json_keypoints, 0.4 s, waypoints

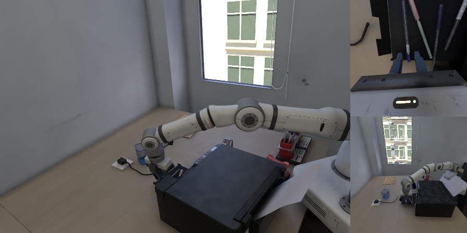R 370 668 71, 10 -13 -99, -78 -63 0, 28. Base. Camera -523 786 785, 88 -19 -43, -26 -96 -9
{"arm": {"points": [357.1, 684.2, 189.8, 388.3, 683.3, 71.4, 351.0, 653.3, 71.5]}, "base": [0.0, 0.0, 0.000]}

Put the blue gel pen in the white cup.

{"arm": {"points": [357.1, 683.9, 168.5, 389.4, 682.7, 50.4, 352.0, 652.7, 50.3]}}
